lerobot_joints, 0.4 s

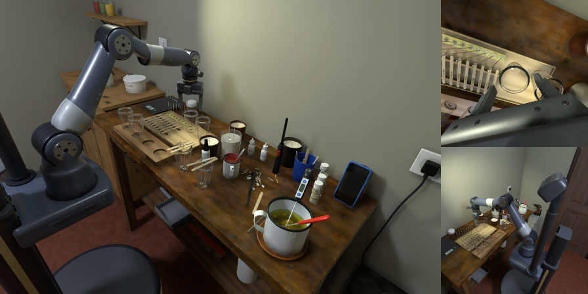R joints -5 47 54 0 78 -30, 629 46 137, 0 0 -100, 57 -82 0, 82. Torso joints 532. Base. Camera -57 -816 618, 61 58 -54, 71 -70 4
{"j1.pos": -4.6, "j2.pos": 47.1, "j3.pos": 54.4, "j4.pos": -0.2, "j5.pos": 78.4, "j6.pos": -29.9, "grip.pos": 75, "t1.pos": 531.8, "forward.pos": 0.0, "left.pos": 0.0, "turn_left.pos": 0.0}

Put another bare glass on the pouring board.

{"j1.pos": -4.7, "j2.pos": 48.7, "j3.pos": 57.4, "j4.pos": -0.2, "j5.pos": 73.9, "j6.pos": -29.9, "grip.pos": 75, "t1.pos": 531.8, "forward.pos": 0.0, "left.pos": 0.0, "turn_left.pos": 0.0}
